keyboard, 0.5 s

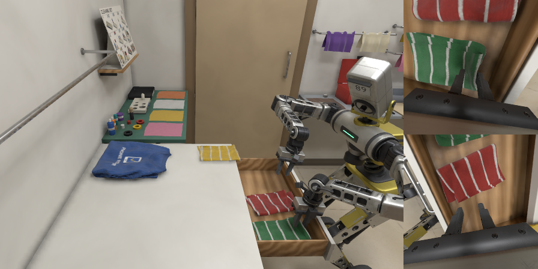R 390 721 971, -19 98 -1, -98 -19 -3, 35. L 412 810 747, -14 99 0, 99 14 3, 28. Base. Camera 1526, 1 48 88, 100 -2 0

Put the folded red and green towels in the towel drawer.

R> d10 f30 l5 L> r37 w1
